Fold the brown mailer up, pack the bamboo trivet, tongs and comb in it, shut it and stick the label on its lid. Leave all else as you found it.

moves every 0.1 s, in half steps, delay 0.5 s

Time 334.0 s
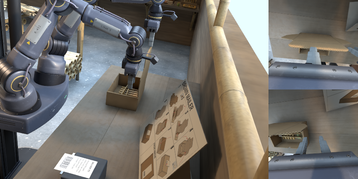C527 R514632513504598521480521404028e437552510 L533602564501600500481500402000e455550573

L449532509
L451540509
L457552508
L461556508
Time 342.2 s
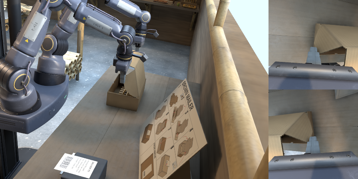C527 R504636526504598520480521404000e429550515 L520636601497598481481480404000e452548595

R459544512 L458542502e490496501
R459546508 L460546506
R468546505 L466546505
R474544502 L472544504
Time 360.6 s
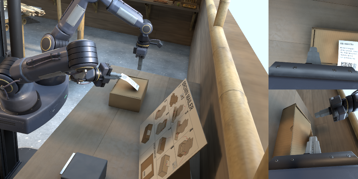C527 R502642554579522557531405494000e468583459 L526643588501600500481500402000e455550582

R500500498
hold
hold
hold
R496528501 L497500464
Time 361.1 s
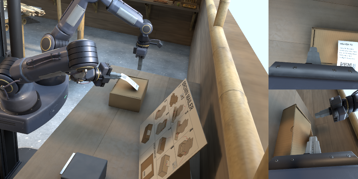C527 R501642554579523557531405494000e468583459 L526643588501600500481500402000e456550582

R496554501 L494502430
R496554501e529554508 L493502412
R496536501e519540503 L493502412e499502454
R498518498 L493506412500502500500
L494512418
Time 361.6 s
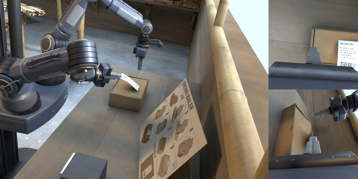C527 R502642554579523557531405494000e468583459 L526643588501600500481500402000e456550582

L492532428
R498498500 L492548443
L493546469
L496532488
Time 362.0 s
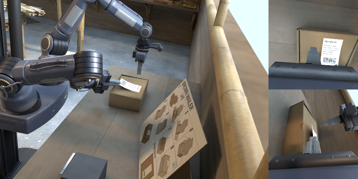C527 R501652554579523557531405494000e473593461 L525644572501600500481500402000e455550575

L498522498
L498516500
L498514500
L498514502
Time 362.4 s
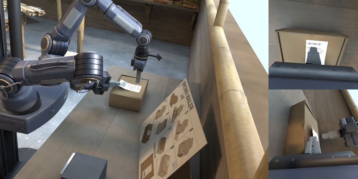C527 R501652554579523557531405494000e474593461 L524649558501600500481501402000e457552567

hold
hold
R498500500500500500510
R498498500500500500509
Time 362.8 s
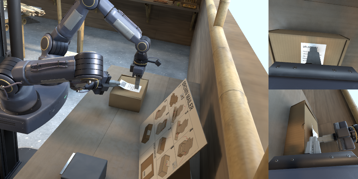C527 R501652554579523557531405494000e474593461 L524656555501600500481500402000e459554565

R498498500
hold
hold
hold
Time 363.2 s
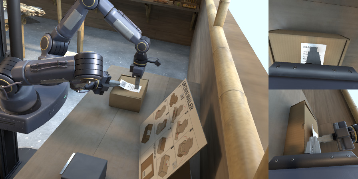C527 R501652554579522557531405494000e474593461 L524656555501600500481500402000e459554565

R498498498
R491494493
R480490487
R466488477
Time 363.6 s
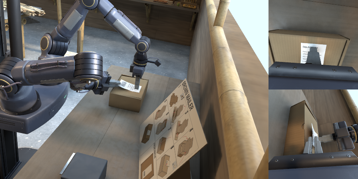C527 R501652554579522557531405494008e474593461 L524656555501600500481500402000e459554565

R461484469 L498510500
R480466458501502506500e463458453 L494498503
R501450447502500514500e429430425 L486484504
R509446436503500518500e405416413 L459484508
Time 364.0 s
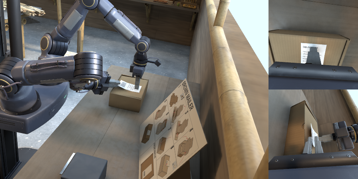C527 R501652554579522557531405494008e473593460 L524656555501600500481500402000e459554565

R506448430505500520500e387416417 L439490511
R498456428505500520500e378426427 L451506509
R487464427503500522500e370434438 L480514505
R472468429503500522500e362440453 L498518502
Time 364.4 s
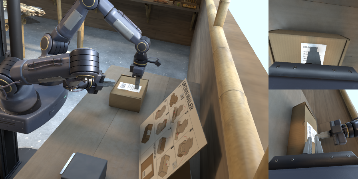C527 R495648547579524557533406494008e469588455 L524656555501600500481500402000e459554565

R459472439505500520500 L498514500
R467484464502498514500 L492496503
R488494488 L482482505
L461482510
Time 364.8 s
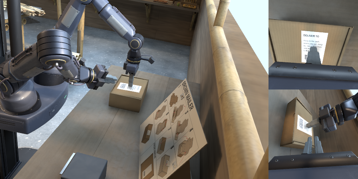C527 R496638533575532557545411491008e447571438 L515655557501600500481500402000e453550568

L439494513
L451508509
L480514505
L498518500
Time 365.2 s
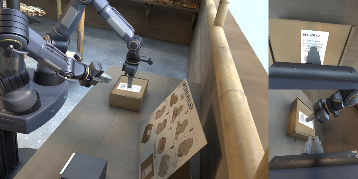C527 R490632521570541558557418489008e421560431 L514656557501600500481500402000e453550568

L500516500
L498512500
L498512500500500500500
hold
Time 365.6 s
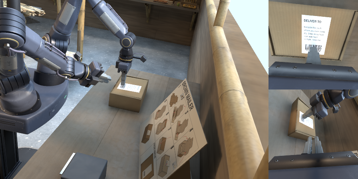C527 R489632521570541559557419489008e420560431 L505655559501600500481500402000e446546572

hold
hold
hold
R500500502
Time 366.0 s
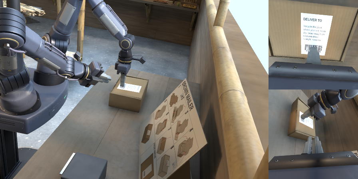C527 R489632521570541559557419489008e421560431 L505657559501600500481500402000e447546571

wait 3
R498500502500500500540 L498466502500500502540e482490503
R498500502500500500540 L497424508500500502540
R496498503500500500540 L498404531500500500540
R496498501500500500540 L496414559500500500540
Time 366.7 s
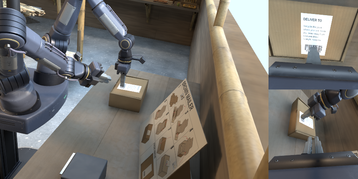C527 R490632521570541559557419489008e421561431 L506657559502600500481500402000e447546571

R498498500500500500540 L498434585500500500540
R498498500500500498540 L500452599500500500540
R498498502500500498540 L499462603500500500540
R498500502500500500540 L499464607500500500540
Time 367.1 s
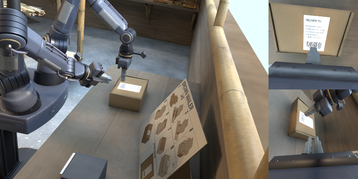C527 R490633521570541559557419489008e421561431 L505647560501600500480501402000e443544573

R498500500500500500540 L497464607500500500540
R498500500500500500540 L498466601502500500540
R498498500500500500540 L499478561
R500498500500502500540 L499492522
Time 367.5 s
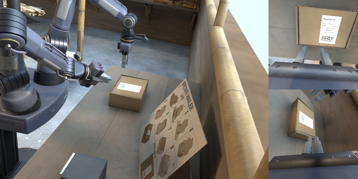C527 R490632521570541559557418489014e421561431 L506635578501600500481500402048e436541585

R500500498500502500536 L498498500
R498500500500500500500
hold
hold
